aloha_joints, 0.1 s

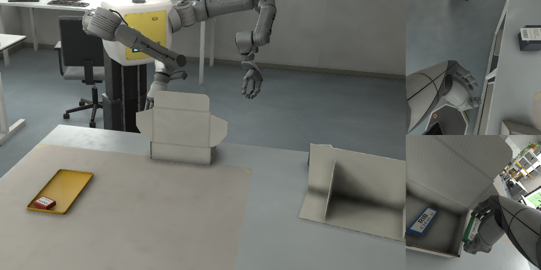R joints 99 42 -106 114 -109 89 -33, 513 -153 143, -1 -1 -100, 59 -81 0, 70, tips 12 8 134, 25 95 135, 7 95 135, -11 95 131. L joints 91 75 -98 108 -95 61 -34, 593 252 200, 25 -58 -78, -12 -82 56, 24, tips 15 -30 134, 25 -71 136, 6 -71 135, -11 -71 131. Torso joints 846. Base. Camera 2143 -1065 975, -74 52 -44, 56 83 3
[1.582, 1.301, -1.709, 1.877, -1.661, 1.068, -0.586, 0.23, 0.015, -0.030, 0.134, 0.025, -0.071, 0.136, 0.006, -0.071, 0.135, -0.011, -0.071, 0.131, 1.724, 0.734, -1.849, 1.989, -1.900, 1.560, -0.569, 0.68, 0.012, 0.008, 0.134, 0.025, 0.095, 0.135, 0.007, 0.095, 0.135, -0.011, 0.095, 0.131, 0.846, 0.000, 0.000, 0.000]

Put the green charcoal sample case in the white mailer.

[1.582, 1.302, -1.709, 1.877, -1.660, 1.067, -0.587, 0.23, 0.015, -0.030, 0.134, 0.025, -0.071, 0.136, 0.006, -0.070, 0.135, -0.011, -0.072, 0.131, 1.728, 0.673, -1.856, 1.843, -1.936, 1.474, -0.732, 0.53, 0.011, 0.026, 0.133, 0.025, 0.085, 0.135, 0.006, 0.088, 0.134, -0.011, 0.092, 0.131, 0.846, 0.000, 0.000, 0.000]
